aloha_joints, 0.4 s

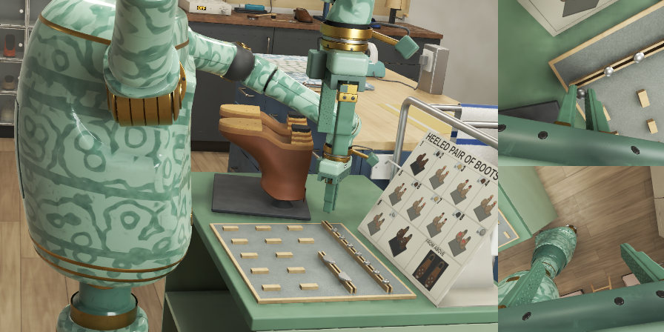R joints 13 130 10 122 164 -100 61, 319 -352 432, 0 0 -100, 0 -100 0, 110. L joints 77 56 -95 76 108 -82 16, 500 414 66, -1 1 -100, -48 -87 0, 14. Torso joints 369. Base. Camera 84 -1454 702, 11 95 -28, 99 -8 10
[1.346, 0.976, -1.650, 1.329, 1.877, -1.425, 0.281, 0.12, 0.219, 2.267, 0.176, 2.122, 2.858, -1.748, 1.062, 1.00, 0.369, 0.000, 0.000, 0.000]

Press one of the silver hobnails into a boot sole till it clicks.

[1.510, 1.087, -1.604, 1.485, 2.023, -1.680, 0.311, 0.00, 0.218, 2.267, 0.176, 2.122, 2.857, -1.748, 1.061, 1.00, 0.369, 0.000, 0.000, 0.000]
